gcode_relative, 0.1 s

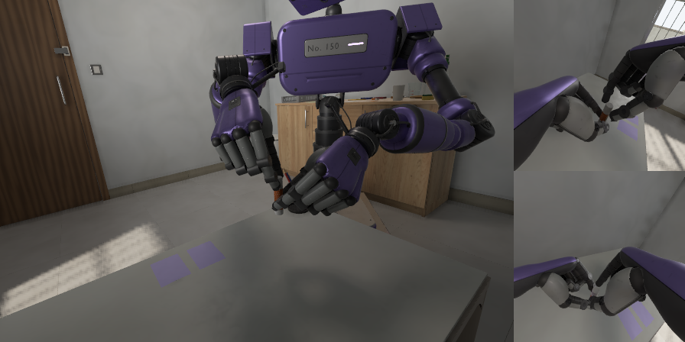R 832 -228 223, 2 36 -93, 100 -5 0, 19, tips 26 50 218, 26 113 220, 11 76 130, -17 70 116, -37 68 104. L 833 -214 156, -2 -79 -62, -100 5 -3, 4, tips 28 -60 217, 29 -102 220, 12 -79 110, -17 -75 98, -39 -73 89. Camera 1422 -171 423, -94 -16 -30, -15 99 -7

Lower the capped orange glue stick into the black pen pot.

T1 G91 G1 X0.0 Y0.0 Z0.0 A0.0 B0.0 C0.0 S12.1
T1 M100 (thumb) 0.1 1.6 0.0
T1 M100 (index) 0.1 -1.9 0.0
T2 G91 G1 X0.0 Y0.0 Z0.0 A0.0 B0.0 C0.0 S0.0
